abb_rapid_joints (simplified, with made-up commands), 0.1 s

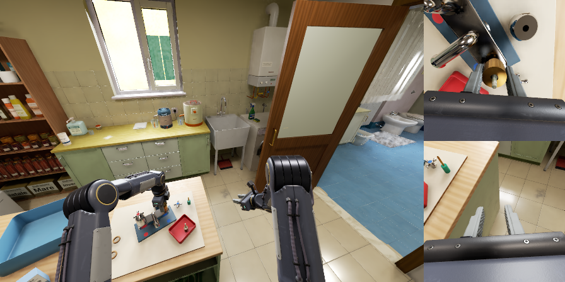R joints -10 47 -39 109 -73 -46 35, 561 -226 140, 64 43 -64, 56 -83 0, 34. L joints 3 60 6 68 -31 57 -81, 602 192 91, 0 0 -100, 99 -17 0, 36. Torso joints 521. Base. Camera 63 -12 822, 85 -12 -51, -13 -99 0
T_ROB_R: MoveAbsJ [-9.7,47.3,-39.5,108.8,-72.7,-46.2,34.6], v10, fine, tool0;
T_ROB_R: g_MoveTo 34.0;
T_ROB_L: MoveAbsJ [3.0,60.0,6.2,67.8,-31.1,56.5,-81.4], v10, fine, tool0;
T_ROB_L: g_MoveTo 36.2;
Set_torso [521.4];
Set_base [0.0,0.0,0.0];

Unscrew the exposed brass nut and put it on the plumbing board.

T_ROB_R: MoveAbsJ [-9.7,47.3,-39.5,108.8,-72.7,-46.2,34.7], v10, fine, tool0;
T_ROB_L: MoveAbsJ [0.0,60.0,0.7,67.3,-25.3,55.5,-57.0], v300, fine, tool0;
T_ROB_L: g_MoveTo 26.5;
